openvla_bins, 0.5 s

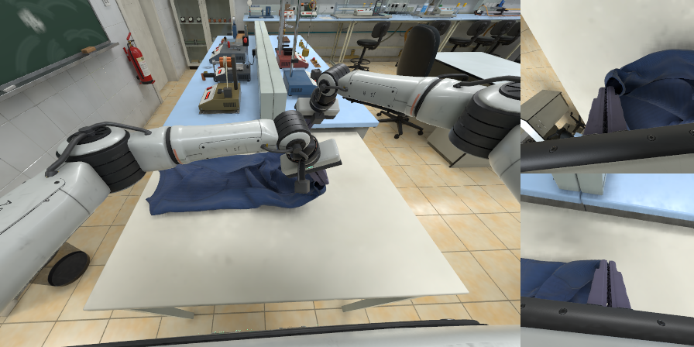R 169 -171 690, -7 26 96, 100 -1 8, 3. L 188 20 518, 51 37 78, -86 26 45, 3. Base. Head -3 48. Camera 1333, 0 -67 -74

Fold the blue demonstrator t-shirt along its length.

151 153 159 124 135 127 11 151 153 159 120 131 126 9 128 128 128 128 128
